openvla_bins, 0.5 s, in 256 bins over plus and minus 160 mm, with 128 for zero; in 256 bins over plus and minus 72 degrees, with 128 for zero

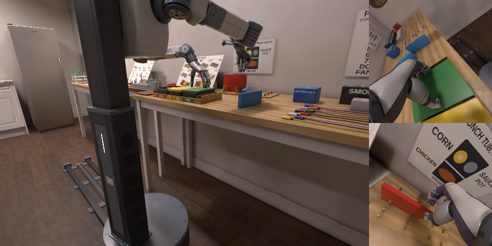R 379 -355 1254, 3 95 30, 70 -23 67, 22, tips 15 28 124, 24 65 126, 6 65 125, -10 40 67, -22 39 60. L 79 -220 1097, 0 96 26, -70 -19 68, 84, tips 15 2 125, 21 -98 126, 4 -97 125, -12 -99 122, -28 -98 106. Base. Camera 1069, -4 -95 -30

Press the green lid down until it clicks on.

128 128 128 128 128 128 58 128 128 128 128 128 128 128 128 128 128 128 128 128 128 128 128 140 132 128 128 128 233 128 129 128 128 128 128 128 128 128 128 128 128 128 128 128 128 128 128
